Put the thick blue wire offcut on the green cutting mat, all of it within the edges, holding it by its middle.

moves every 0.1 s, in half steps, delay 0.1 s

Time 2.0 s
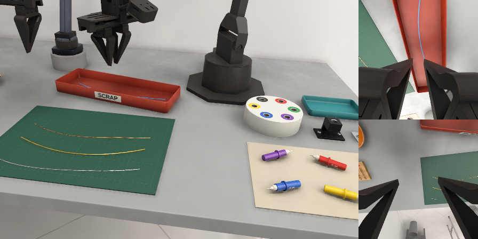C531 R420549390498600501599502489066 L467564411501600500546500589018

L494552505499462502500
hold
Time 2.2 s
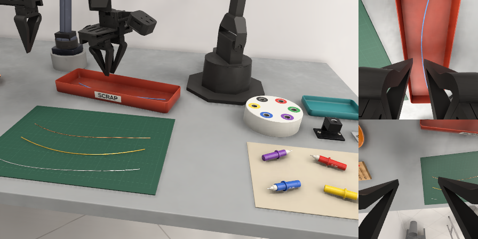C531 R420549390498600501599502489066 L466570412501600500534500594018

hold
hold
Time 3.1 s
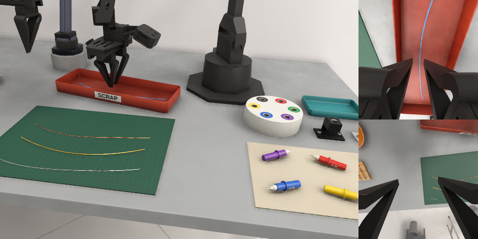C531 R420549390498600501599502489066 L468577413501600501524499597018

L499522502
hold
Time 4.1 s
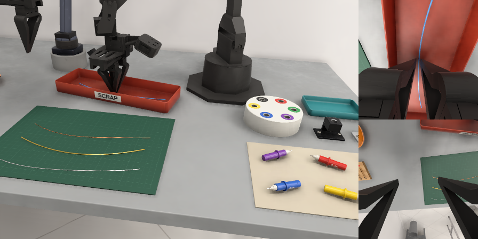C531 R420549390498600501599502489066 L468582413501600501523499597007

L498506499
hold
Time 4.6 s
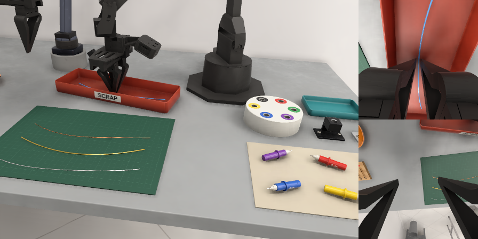C531 R420549390498600501599502489066 L468582413501600501523499597007

hold
hold
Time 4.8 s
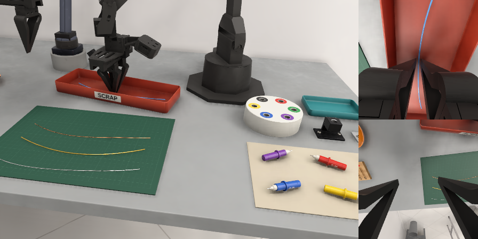C531 R420549390498600501599502489066 L468582413501600501523499597002

hold
L500498500
L502490501
L502474501
L502452501
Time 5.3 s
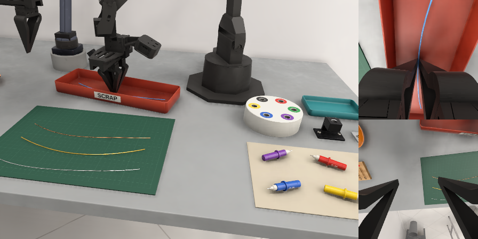C531 R420549390498600501599502489066 L468582413501600501523499597001

L496422499
L490394497
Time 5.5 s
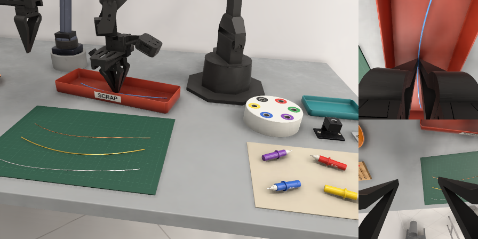C531 R420549390498600501599502489066 L469581414504600502523498597001

L488382497
L490386497
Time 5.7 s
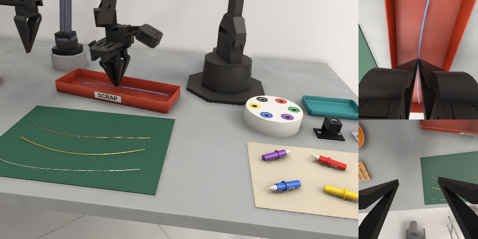C531 R420549390498600501599502489066 L469575414504600502523497597001

L490406497
L492436498
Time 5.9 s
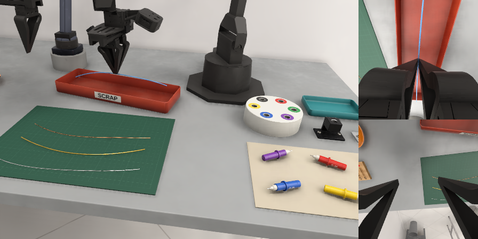C531 R420549390498600501599502489066 L469567414504600502523497597001

hold
hold
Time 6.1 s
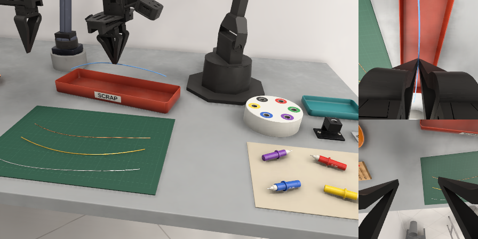C531 R420549390498600501599502489066 L469562414504600502523497597001

L490480497498500508500
hold
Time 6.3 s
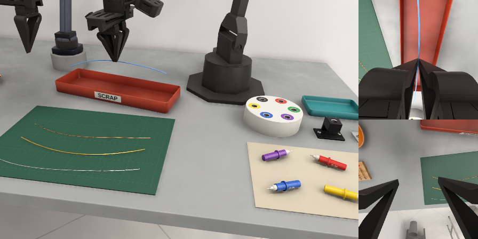C531 R420549390498600501599502489066 L470561414504600502523497597001

hold
R502474499
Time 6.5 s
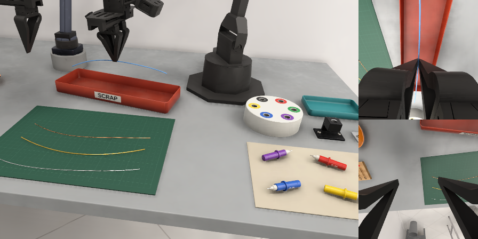C531 R420549390498600501599502489066 L470561414504600502523497597001

hold
L490482491498498508500
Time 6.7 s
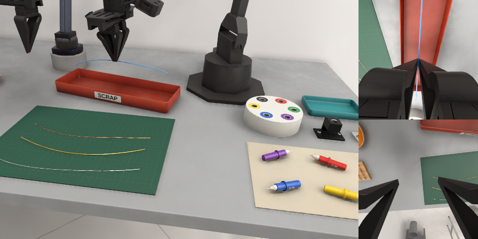C531 R420549390498600501599502489066 L470561414504600502523497597001

L489482480498494508500
L486482463498490508500
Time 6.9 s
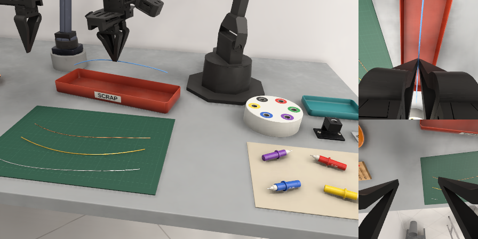C531 R420549390498600501599502489066 L470561414504600502523497597001

L482482439498484508500
L481490415498480506500
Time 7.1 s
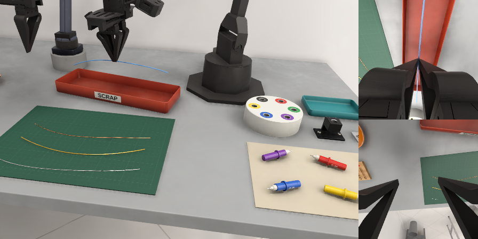C531 R420549390499600501599502489066 L469561412503600502521498598001

L482508397499476504500
L483526393499476504500
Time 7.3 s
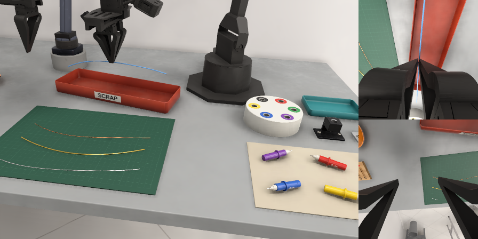C531 R420549390499600501599502489066 L468560407502600501516498599001

L481546401497480503500
L481558415497486503500
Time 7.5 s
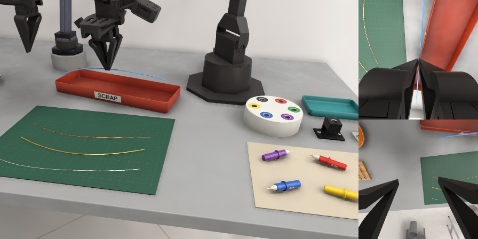C531 R421549390499600501599502489066 L468562398502600502509498600001

L479558427497492503500
L482552434
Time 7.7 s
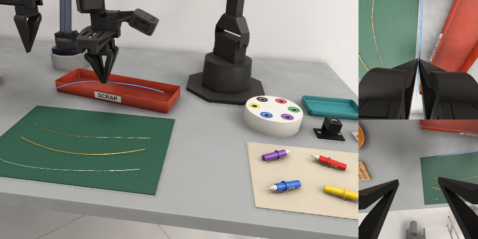C531 R421549390499600501599502489066 L467567392503600502504498600001

L481544436
L482538441
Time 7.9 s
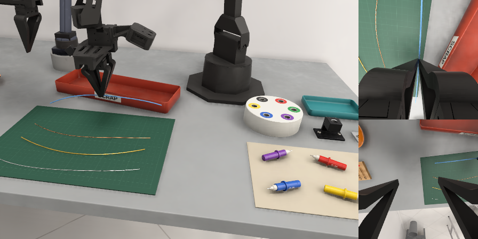C531 R421549390499600501599502489066 L466573387503600502503498600001

L485532450
L488524461
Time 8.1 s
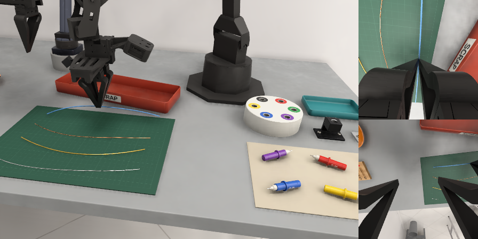C531 R421549390499600501599502489066 L465577383503600502503498600001

L489518474
L489512480
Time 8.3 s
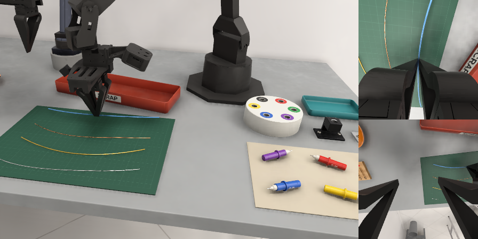C531 R421549390499600501599502489066 L465580380502600502503498600001

hold
hold
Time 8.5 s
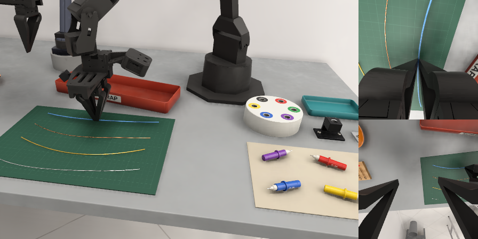C531 R421549390499600501599502489066 L465582379502600502503498600001

hold
hold
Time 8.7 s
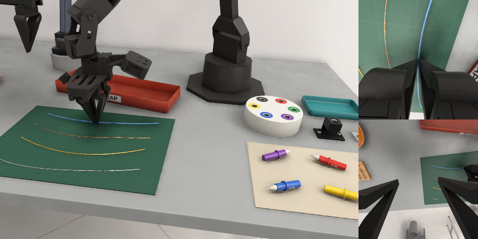C531 R421549390499600501599502489066 L465582379502600502503498600001

L490490491497500503540
L490486491497500503540
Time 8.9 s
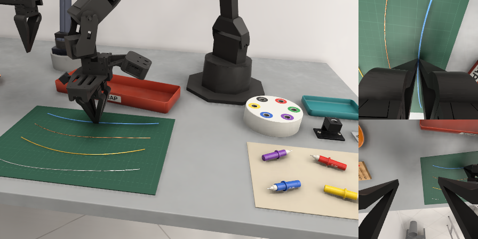C531 R421549390499600501599502489066 L465582379502600502503498600001

L491478489497500503540
L492464491497500503540
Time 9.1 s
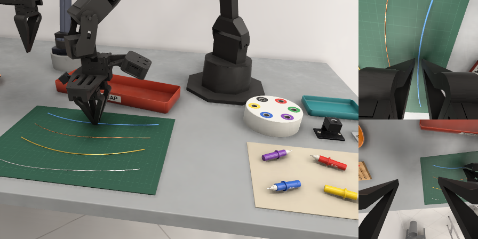C531 R421549390499600501599502489066 L465582379502600502503498600015

L492438491497500503540
L492406491496500505537
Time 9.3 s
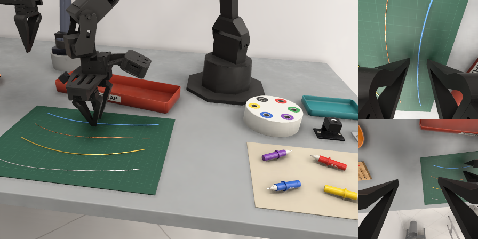C531 R421549390499600501599502489066 L465582379503600503503497600033

L491380489
L492372491
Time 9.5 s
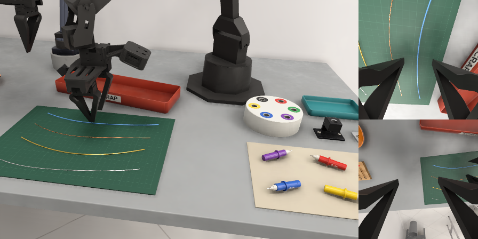C531 R421549390499600501599502489066 L465576379504600503503497600051

L492386493
L491406495
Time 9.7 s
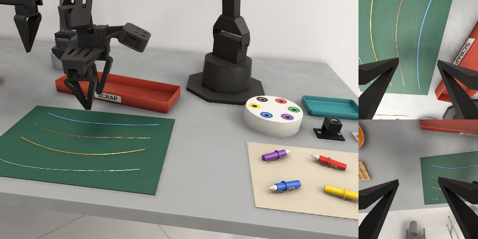C531 R421549390499600501599502489066 L465568379504600503503497600066

L491434495
L491454495
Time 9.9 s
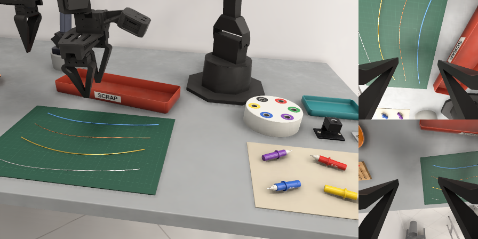C531 R421549390499600501599502489066 L465562379504600503503497600066

hold
hold
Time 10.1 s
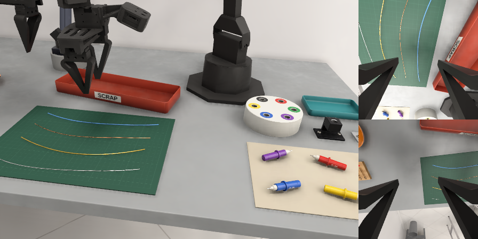C531 R421549390499600501599502489066 L465561379504600503503497600066

hold
hold
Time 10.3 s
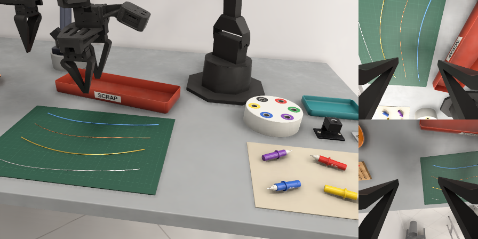C531 R421549390499600501599502489066 L465561379504600503503497600066

hold
hold
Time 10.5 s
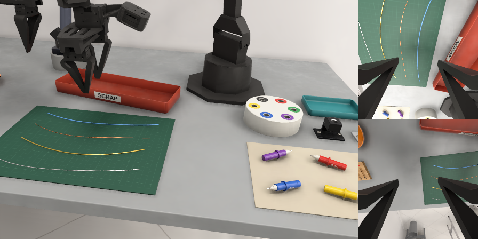C531 R421549390499600501599502489066 L465561379504600503503497600066

hold
hold
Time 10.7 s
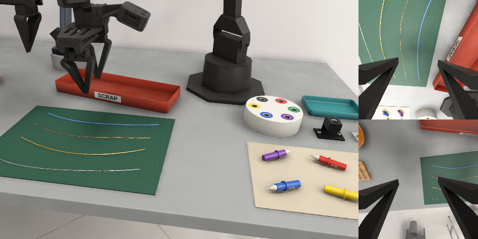C531 R421549390499600501599502489066 L465561379504600503503497600066

hold
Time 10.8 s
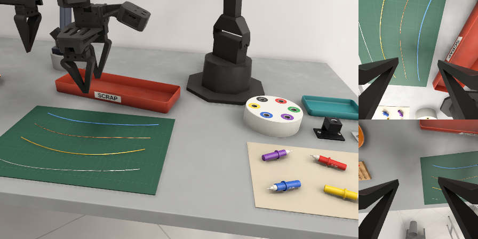C531 R421549390499600501599502489066 L465561379504600503503497600066

hold
hold
hold
hold
hold
hold
hold
hold
hold
hold
hold
L491474495
done
